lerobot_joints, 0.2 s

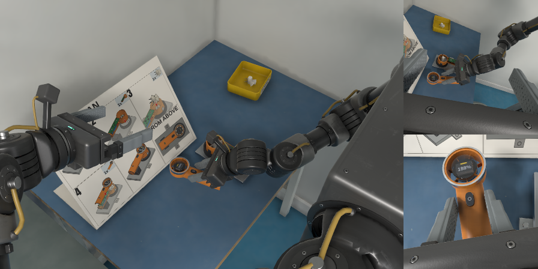R joints 19 19 -71 102 32 -62 -151, 492 -57 81, 69 17 -70, 24 -97 -1, 36. L joints 64 49 -42 107 -65 33 -107, 494 156 480, -7 -92 -38, -99 0 17, 110. Torso joints 897. Camera 94 457 1030, 38 -51 -77, -80 -60 0
{"right_j1.pos": 18.9, "right_j2.pos": 19.0, "right_j3.pos": -70.6, "right_j4.pos": 101.8, "right_j5.pos": 32.2, "right_j6.pos": -62.2, "right_j7.pos": -150.6, "right_grip.pos": 33, "left_j1.pos": 64.2, "left_j2.pos": 49.0, "left_j3.pos": -41.9, "left_j4.pos": 107.0, "left_j5.pos": -65.1, "left_j6.pos": 33.2, "left_j7.pos": -106.6, "left_grip.pos": 100, "t1.pos": 897.0}

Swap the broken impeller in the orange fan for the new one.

{"right_j1.pos": 22.6, "right_j2.pos": 24.0, "right_j3.pos": -77.1, "right_j4.pos": 108.4, "right_j5.pos": 44.4, "right_j6.pos": -67.8, "right_j7.pos": -152.8, "right_grip.pos": 0, "left_j1.pos": 64.3, "left_j2.pos": 49.0, "left_j3.pos": -41.9, "left_j4.pos": 107.1, "left_j5.pos": -65.1, "left_j6.pos": 33.1, "left_j7.pos": -106.5, "left_grip.pos": 100, "t1.pos": 896.5}
